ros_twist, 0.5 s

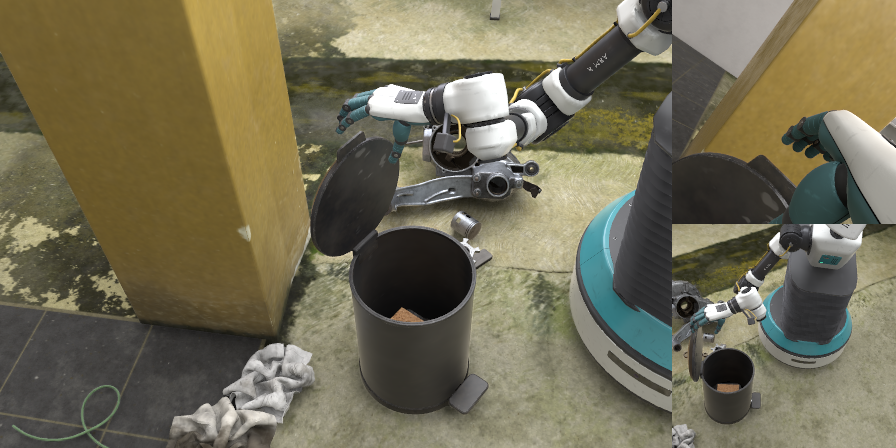R 533 -480 638, 20 -44 -87, 37 -79 48, 89, tips 15 -5 125, 21 98 125, 4 99 126, -13 99 122, -28 98 106. Camera 1151 204 1441, -41 -54 -74, -73 68 -9

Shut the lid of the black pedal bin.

twist: {linear: {x: 0.007, y: -0.051, z: 0.010}, angular: {x: 0.12, y: 0.05, z: 0.00}}
gripper: {position: 0.089}
thumb: {thumb_x: 0.000, thumb_y: 0.000, thumb_z: 0.000}
index: {index_x: 0.000, index_y: 0.000, index_z: 0.000}
middle: {middle_x: 0.000, middle_y: 0.000, middle_z: 0.000}
ring: {ring_x: 0.000, ring_y: 0.000, ring_z: 0.000}
little: {little_x: 0.000, little_y: 0.000, little_z: 0.000}
